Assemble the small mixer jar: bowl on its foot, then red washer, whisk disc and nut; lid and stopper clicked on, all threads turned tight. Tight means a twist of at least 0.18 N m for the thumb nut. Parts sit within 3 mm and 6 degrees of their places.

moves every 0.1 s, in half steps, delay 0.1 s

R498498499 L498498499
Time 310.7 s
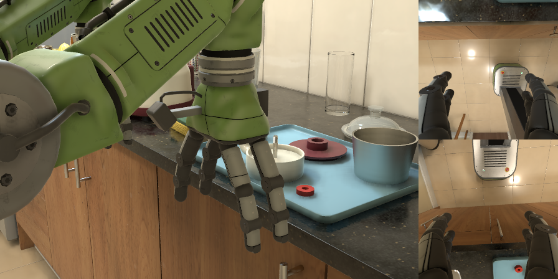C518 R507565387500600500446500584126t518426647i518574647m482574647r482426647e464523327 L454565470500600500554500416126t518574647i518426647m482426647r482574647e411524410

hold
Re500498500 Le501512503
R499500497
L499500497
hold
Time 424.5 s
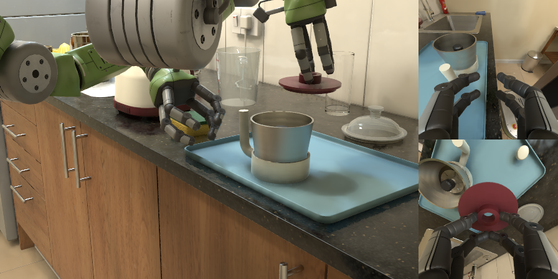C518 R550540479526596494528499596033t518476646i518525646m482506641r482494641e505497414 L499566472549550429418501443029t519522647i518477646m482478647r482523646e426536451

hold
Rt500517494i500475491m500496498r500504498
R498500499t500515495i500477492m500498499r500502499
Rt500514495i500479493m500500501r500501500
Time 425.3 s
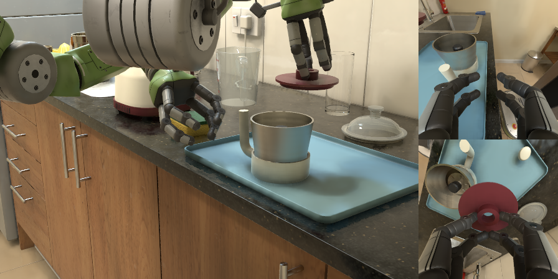C518 R549540479525596492529500596033t518476647i518525647m482507642r482492642e505496414 L499566472549551429418501443029t519522647i518477646m482478647r482523646e426536451

R491502484m500501500e497520489 Le501502503
R484506475e492524482 Le502498501
R481506472t500515495i500478493m500497499r500503499
R484504475t500516494i500477492m500496498r500504498
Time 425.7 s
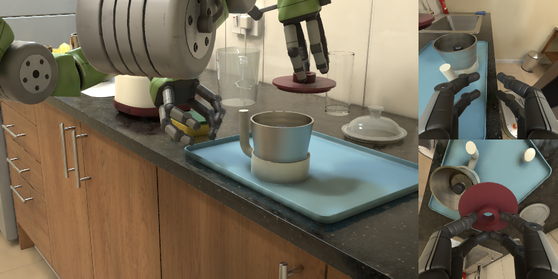C518 R547541475525597493529500596033t518476647i518525647m482508642r482493641e503500410 L499566472549551429418501443029t519522647i518477646m482478647r482523646e426536451

Re498514492
R498500495t500515495i500478493m500498499r500502499
hold
Rt500516495i500477492m500497499r500503499
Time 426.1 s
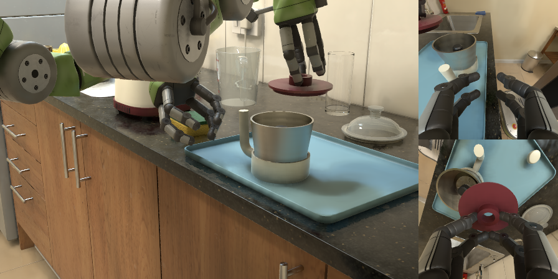C518 R546541473525596492529500596033t518476647i518525647m482507641r482494641e503501409 L499566472549551429418501443029t519522647i518477646m482478647r482523646e426536452

hold
hold
Rt500515495i500478493m500498499r500502500
Rt500514495i500479493m500499500r500501500
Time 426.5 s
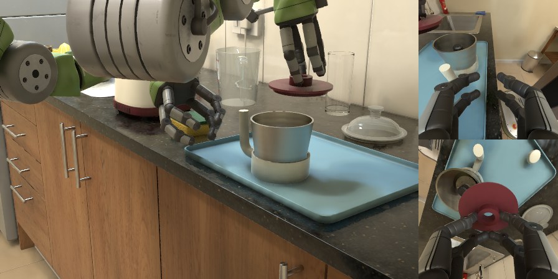C518 R546541473525596492529500596033t518476647i518525647m482507641r482494641e503501409 L499566472549551429418501443029t519522647i518477646m482478647r482523646e426536451

R491502486t500513496i500480494m500501500r500499500
R477508467502500501500t500512496i500481494r500499500
R461516445i500482494m500501500
R452522429t500513496i500480494m500499500
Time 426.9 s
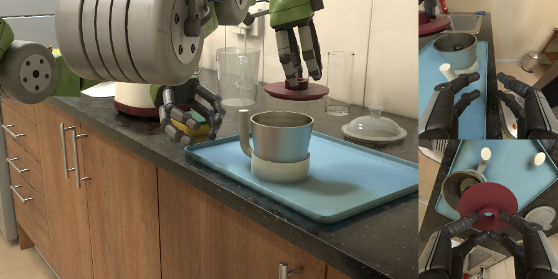C518 R541543468525597493529499596033t518476647i518525647m482508642r482492641e500504402 L499566472549550429418501443029t519522647i518477646m482478647r482523646e426536451

R460528435t500516494i500476491m500496498r500504498
R477532463t500517494i500475491m500494498r500506498
R491530486497500501500r500505498
R498524499m500496498
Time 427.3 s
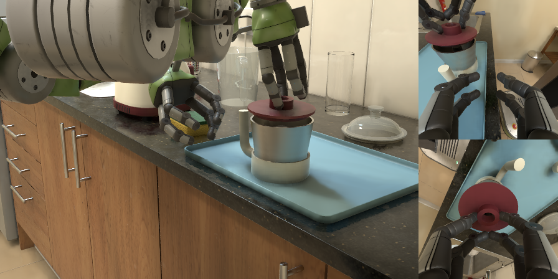C518 R536550459525597493529499596033t518476647i518525647m482506641r482494641e496512394 L499566472549551429418501443029t519522647i518477646m482478647r482523646e426536452

R500514500t500515495i500477492m500498499r500502499
Rt500514496i500479494m500499500r500501500
Rt500513496i500479493
R499504497
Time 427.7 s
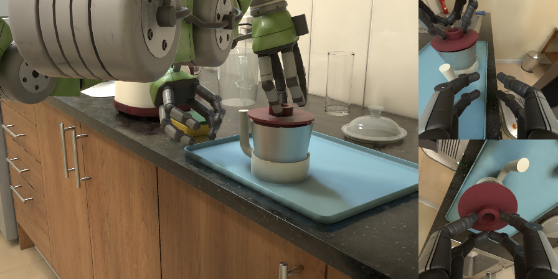C518 R536551459524597492529500596033t518477646i518526647m482507642r482493642e496512394 L499566472549551429418501443029t519522647i518477646m482478647r482523646e426536452

Ri500479493m500500499r500500499
Rt501510497i500481494m500502500r500498500
R499506497i500482495r500498501
R499504497t501512497i500478493m500499500r500501500
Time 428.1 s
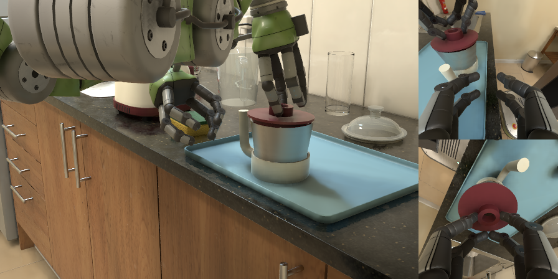C518 R536551459524597492529500596033t518477646i518526647m482508642r482492642e496512394 L499566472549551429418501443029t519522647i518477646m482478647r482523646e426536452

R498502499t500517494i500471488m500492496r500508496
Rt500518494i500468487m500490496r500511495
R499500497i500471489m500492497r500508497
R500498496t500517494i500473490m500495498r500506498
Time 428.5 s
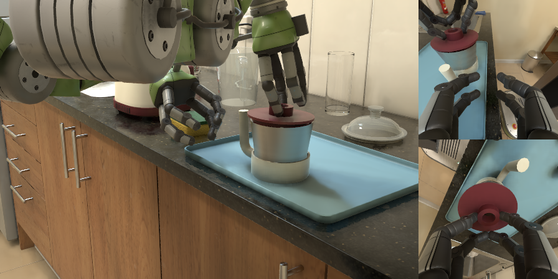C518 R536551459524597492529501596033t518477646i518525647m482506641r482494641e496512394 L499566472549551429418501443029t519522647i518477646m482478647r482523646e426536452

R500500496t501516494i500474490m500496498r500504498
R498498495t500514496i499477492m500499499r500501499
R496498495t500512496i499479493m500501500r500499500
R497500496
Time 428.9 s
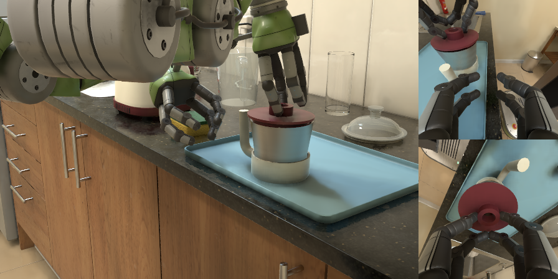C518 R536551459525597492529500596033t518476646i518525647m482507641r482493641e496512394 L499566472549551429418501443029t519522647i518477646m482478647r482523646e426536452

R499504497
R499504497t501515495i499475491m500496498r500504498
R499504497t501516494i499473489m500494497r500506497
R499506497t501518494i499470488m500492496r500508496
R497504496t500518494i499470488
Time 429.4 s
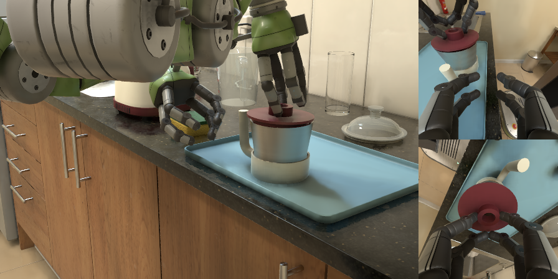C518 R536551459525597492529500596033t518477646i518525647m482507641r482494641e496512394 L499566472549551429418501443029t519522647i518477646m482478647r482523646e426536452

R496502500t500519493i499469487m500491496r500509496
R497502501m500492496r500508496
R499500502t500518494i499470488m500493497
R498498504i499471488r500507497
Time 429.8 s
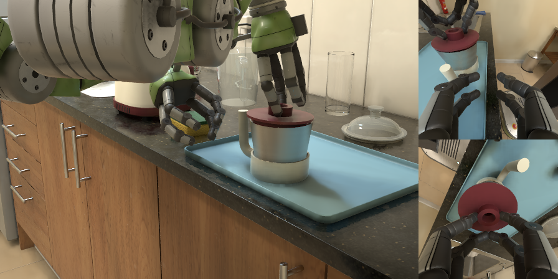C518 R535551459524597492529500596033t518477646i518525647m482506641r482494641e496512394 L499566472549551429418501443029t519522647i518477646m482478647r482523646e426536452

hold
R500498500
R504498497t501517494i499473490m500495498r500505498
R502500496i499474490m500496498r500504498
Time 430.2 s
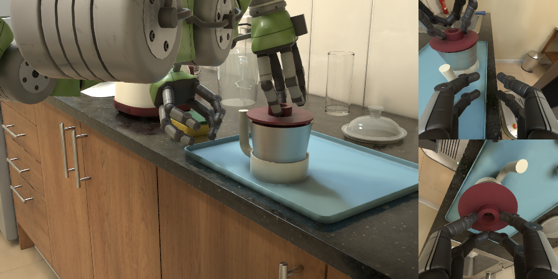C518 R536551460525597492529500596033t518476646i518525647m482506641r482494641e496512394 L499566472549551429418501443029t519522647i518477646m482478647r482523646e426536452

R499502497t500516495i499475491m500496499
R499506497i499476491m500497499r500503499
R501506498
R501506498t500516495i499477492
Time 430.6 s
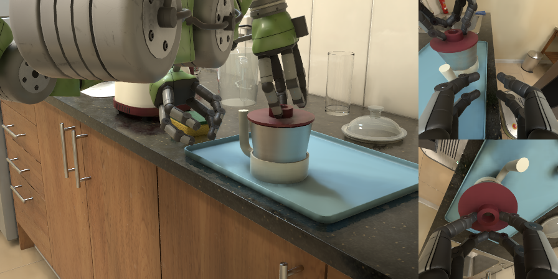C518 R536552460525597493529500596033t518476647i518525646m482507641r482494641e496513394 L499566472549551429418501443029t519522647i518477646m482478647r482523646e426536452

R499508497503500499500t500515495i499478492m500498499r500502499
R499508497504500497500i499478493
R499510497504500497500i499479493m500499499r500501499
Rt500516495i499477492m500497499r500503499
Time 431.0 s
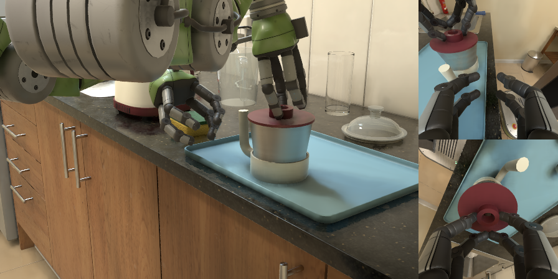C518 R536552460526596495529498596033t518476646i518524646m482507641r482494641e496514393 L499566472549551429418501443029t519522647i518477646m482478647r482523646e426536452

R499508497502498501500t500518494i499474490m500494497r500506497
R501508498499498502500t501522492i499469487m500489495r500511494
R501506498498500504500
R499504497i499469487r500510495
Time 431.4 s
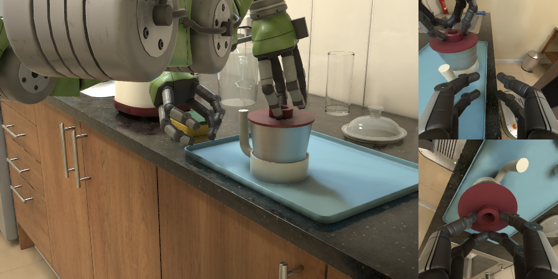C518 R536552460525597495528498596033t518476646i518524646m482506641r482494641e496513394 L499566472549551429418501443029t519522647i518477646m482478647r482523646e426536452

R496502498t500521493i499470488m500492496r500508496
Rt500520493i499471488
R496500498i499472489m500493497r500507497
R498500499t500519493i499473489m500494497r500506497
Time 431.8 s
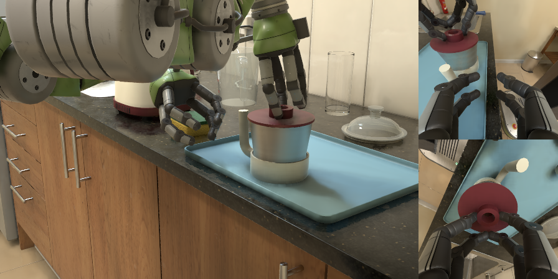C518 R536552460524597494528499596033t519476646i518524646m482506641r482494641e496513393 L499566472549551429418501443029t519522647i518477646m482478647r482523646e426536452

Rt500518494i499473490
R499498497i499474490m500495497
R500498496
R500502496
R499504497
R499506497t500519493i499472489m500493497r500507497
